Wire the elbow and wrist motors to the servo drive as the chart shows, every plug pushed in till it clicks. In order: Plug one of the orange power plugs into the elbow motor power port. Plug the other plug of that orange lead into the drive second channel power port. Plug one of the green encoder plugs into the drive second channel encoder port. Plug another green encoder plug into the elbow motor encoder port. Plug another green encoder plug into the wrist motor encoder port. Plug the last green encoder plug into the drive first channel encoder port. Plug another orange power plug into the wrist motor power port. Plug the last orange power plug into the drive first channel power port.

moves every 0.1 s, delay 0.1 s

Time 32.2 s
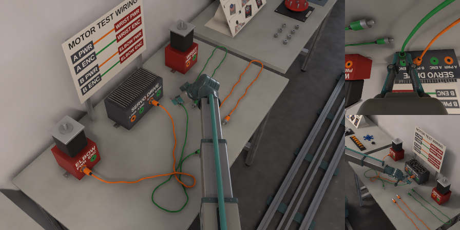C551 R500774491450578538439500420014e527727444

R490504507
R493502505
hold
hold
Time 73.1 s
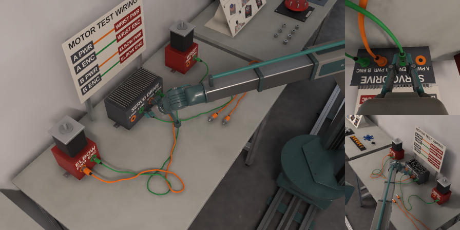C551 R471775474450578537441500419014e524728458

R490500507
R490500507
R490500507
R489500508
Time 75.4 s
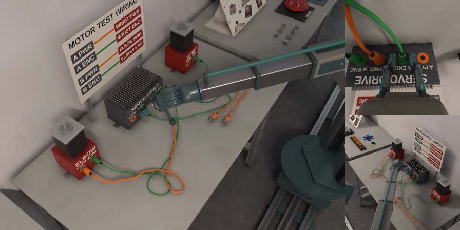C551 R467775477450578537440500420032e520728461

R509481495500498500500
R525474494500491500500
R542474496500482500511
R558482499500473499500
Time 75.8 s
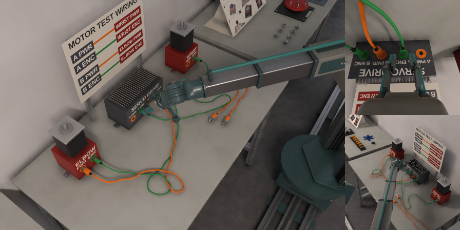C551 R471769475448578534445500417032e523723461

R568489502500466500500
R572495504500462500500
R574498505500461500500
R575500505500460500500
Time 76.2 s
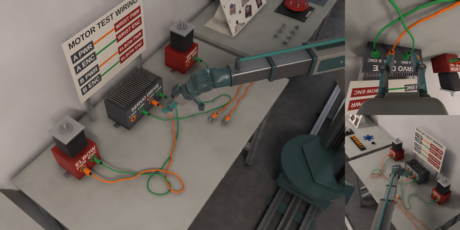C551 R493766476440579513479500402043e548719471

R575502505500460500500
R576505505500459500500
R576507505500459500500
R576509505500459499500
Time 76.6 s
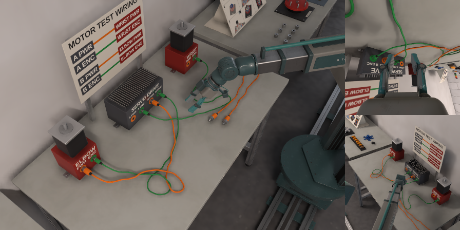C551 R518767478440579485524500403043e574719486

R575510505500460499500
R573511504500461499500
R568512504500463500500
R556510503500469500500
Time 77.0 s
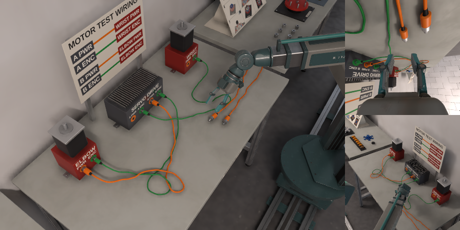C551 R542770479453579462563500423043e592721500

R543508503500476500500
R530506502500484499500
R520505502500489499500
R513503501500493499500
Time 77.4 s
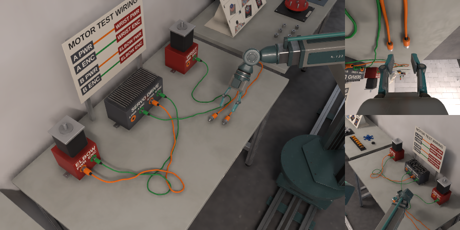C551 R556772480464579451581501441043e601723506

R508502501
hold
R502501500500499500500
hold
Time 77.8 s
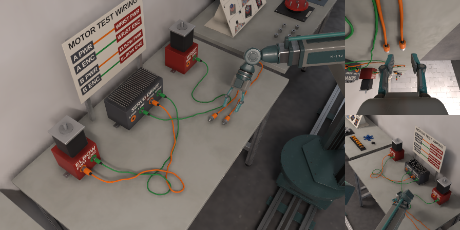C551 R559773480467579449584500445043e603724508

R500500500
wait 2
R496510494500500500494
R493520488
R491530485
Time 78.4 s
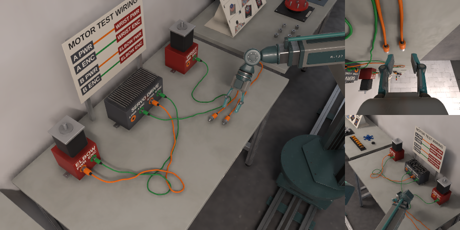C551 R559775479467579449584500446043e602724507

R493532487
R495526492
R498518496
R499509498
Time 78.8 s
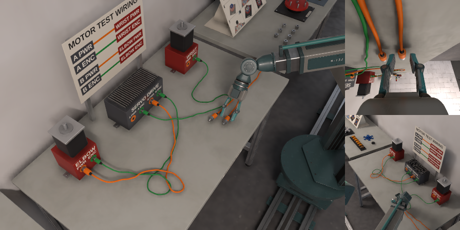C551 R556784476467579449584500446037e599732504

hold
hold
R500500500500500499463
hold
hold
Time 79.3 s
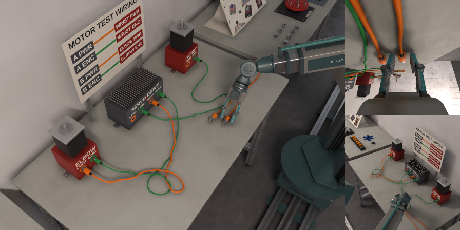C551 R556786475467579449584500446037e599734504

hold
hold
hold
hold
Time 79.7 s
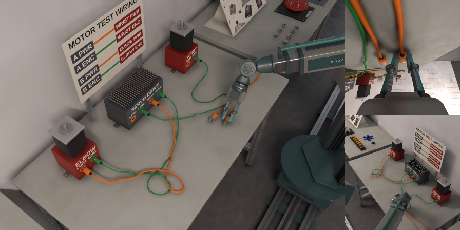C551 R556786475467579449584499446019e599734504

hold
hold
hold
R500489501
R499478504500503500500
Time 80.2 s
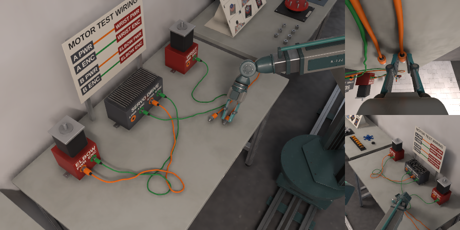C551 R556785475467579449584499446019e599734504

R495469516500512500500
R490467530500523500500
R486474544500533500500
R484484551500539501500
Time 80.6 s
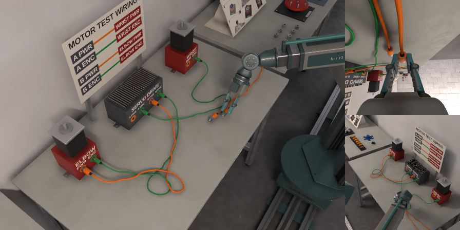C551 R554776481460580454575499433019e601727505

R484492555501541501500
R484495556501542500500
R483495557501543500500
R483495557500543500500
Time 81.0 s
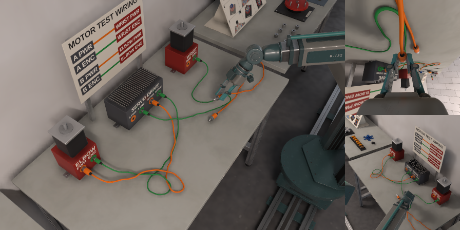C551 R549773499445580477538499407019e605723509

R483495557501543501500
R484495557501543501500
R484496557501543500500
R484497557501543500500
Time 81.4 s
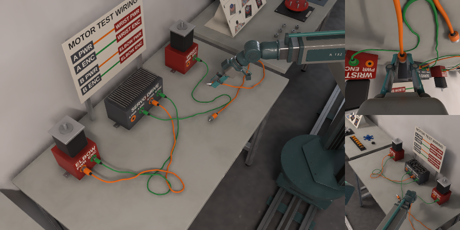C551 R544771518440580505490500400019e603722511

R482502557501541500500
R480507554501537500500
R478514543501527500500
R479519531
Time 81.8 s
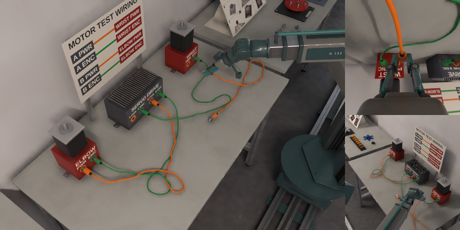C551 R538772535448580530449500414019e593722514

R482517519
R486511512500502500500
R490504508
R493501505
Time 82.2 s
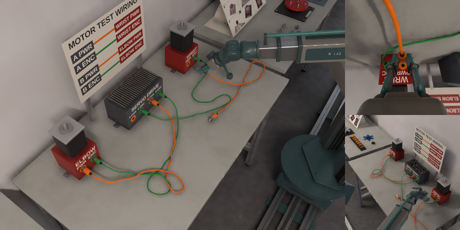C551 R532777542451580535441500419019e585727518

hold
R498500501
hold
hold
R496499503
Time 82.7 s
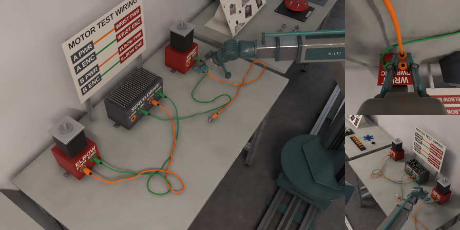C551 R531777543451580535441500419019e583727519

R493497505500501500500
R489496508
R487496510
R486497511
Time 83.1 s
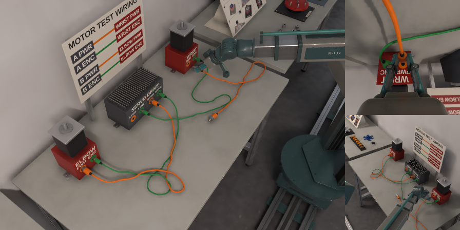C551 R529776545452580535441500419019e581727520

R486498511
R487499509
R488499508
R489500507
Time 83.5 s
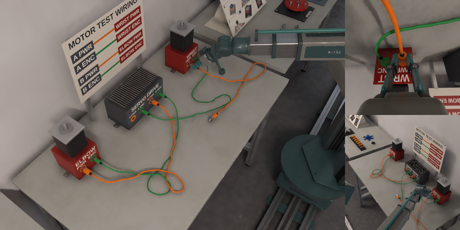C551 R524776548452580536441500420019e576726523

R490500507
R489500507
R488500508
R488500508
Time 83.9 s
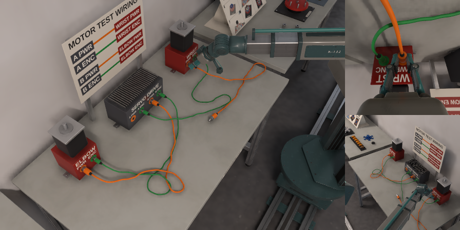C551 R522776550453581535440500420019e573726525

R487500509
hold
R490500507
hold
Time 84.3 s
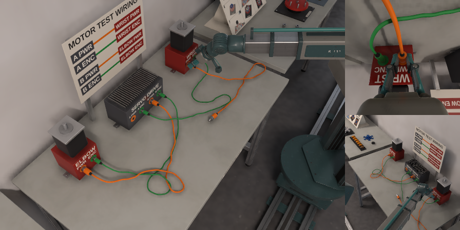C551 R521776551453581534441500419019e571726526

hold
R496500502
R501500499
R502500498
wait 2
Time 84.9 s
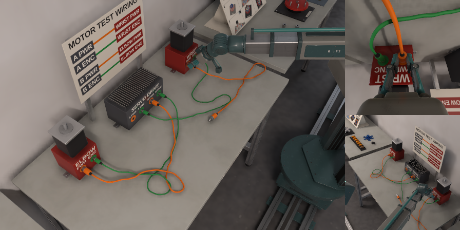C551 R521776550452580535441500419019e573726526

R501499500500501500518
R500499500
hold
hold
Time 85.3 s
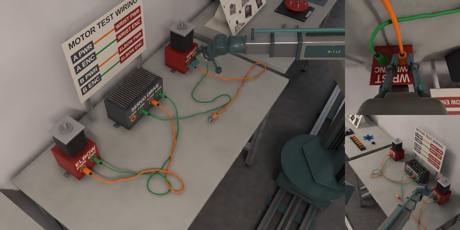C551 R521776550452580536440500420023e573726525

R500500501
hold
hold
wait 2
R504490497
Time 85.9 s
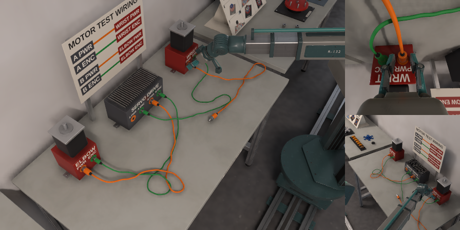C551 R521775551452580536440500420037e572726525

R508479492500497500500
R512473482500487500500
R513475472500476500506
R512483466500466501500
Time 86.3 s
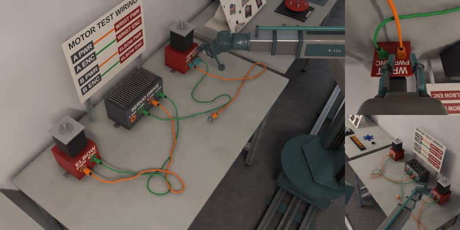C551 R524769547450580532446500416037e575722524

R510490464500460501500
R508495464500457501500
R508498463500457501500
R508499463500456501500
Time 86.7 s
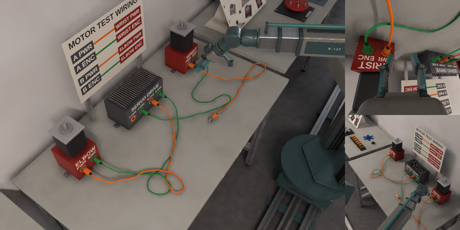C551 R527766535441580508487500401043e584718525

R508499462500456501500
R508500463499456501500
R509501463499456501500
R509502463499456501500
